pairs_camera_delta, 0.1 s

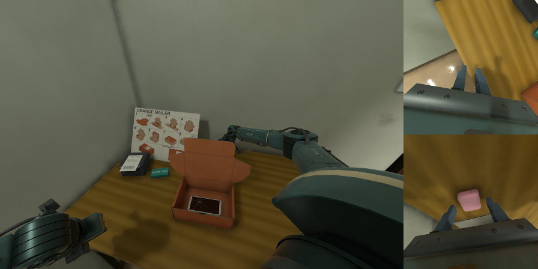R 86 131 802, -39 70 60, -34 49 -80, 70. L -324 294 389, -27 57 78, 79 -33 52, 20. Base. Head -34 32. Camera 568, 0 -85 -53

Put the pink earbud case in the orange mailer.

R: position x=+0 y=+14 z=+9 rotation rx=+0.1 ry=+0.0 rz=+0.1 | L: position x=+0 y=+0 z=+0 | base forward=+0 left=+0 turn_left=+0.0
